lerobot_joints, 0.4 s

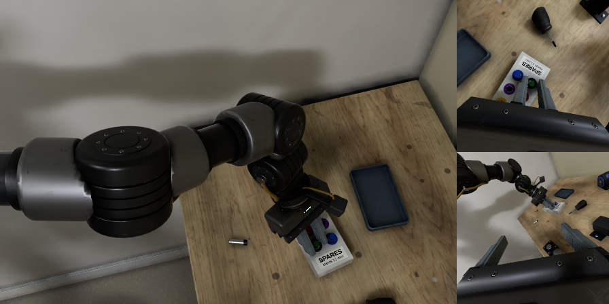R joints 35 49 -35 120 -45 5 -95, 492 -130 218, 28 91 -30, 85 -38 -35, 110. L joints 89 -19 123 58 67 -11 -14, 681 153 47, 23 -41 -88, -87 -50 0, 20. Torso joints 797. Camera 536 -90 855, 4 50 -87, 97 -21 -8
{"right_j1.pos": 35.0, "right_j2.pos": 49.2, "right_j3.pos": -34.6, "right_j4.pos": 120.1, "right_j5.pos": -45.4, "right_j6.pos": 4.8, "right_j7.pos": -95.0, "right_grip.pos": 100, "left_j1.pos": 88.7, "left_j2.pos": -18.6, "left_j3.pos": 123.0, "left_j4.pos": 57.8, "left_j5.pos": 67.0, "left_j6.pos": -11.2, "left_j7.pos": -13.8, "left_grip.pos": 19, "t1.pos": 796.5}

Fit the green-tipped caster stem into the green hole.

{"right_j1.pos": 35.0, "right_j2.pos": 49.2, "right_j3.pos": -34.6, "right_j4.pos": 120.1, "right_j5.pos": -45.4, "right_j6.pos": 4.8, "right_j7.pos": -95.0, "right_grip.pos": 100, "left_j1.pos": 88.7, "left_j2.pos": -18.6, "left_j3.pos": 123.0, "left_j4.pos": 57.8, "left_j5.pos": 67.0, "left_j6.pos": -11.2, "left_j7.pos": -13.8, "left_grip.pos": 0, "t1.pos": 796.5}
